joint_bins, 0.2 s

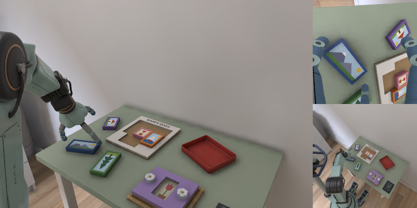R joints -40 -10 122 -32 33 100, 391 240 63, 44 16 -88, 71 -66 24, 142, tips 0 -80 147, 69 40 147, -69 40 147. Torso joints 31. Base. Camera -83 -428 534, 73 52 -44, 57 -82 -4

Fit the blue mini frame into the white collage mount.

129 131 130 124 124 132 255 128 128 128 128 128 128 128 128 128 128 128 128 128
